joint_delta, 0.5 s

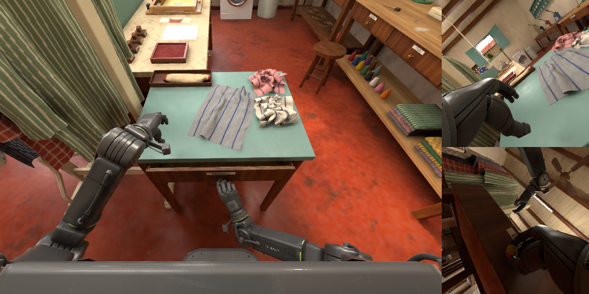R joints 9 21 -75 72 -124 -67 120, 407 -10 702, 96 18 -20, 10 45 89, 0, tips 12 33 103, 23 52 105, 5 35 101, -8 36 47, -18 35 43. L joints 10 32 -18 136 7 -78 36, 490 184 913, 37 -5 -93, -93 0 -37, 50, tips 13 -8 105, 20 -70 105, 5 -71 106, -8 -34 55, -18 -33 50. Torso joints 679. Base. Head 0 54. Camera 126 -2 1338, 58 0 -82, 0 -100 0

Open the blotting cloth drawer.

R453516483541485477461500t505530483i495482492m499491493r500500500l500500500 L499501502501502501500501t500500500i500501500m500501500r499500500l501501500 B500500500 E501500
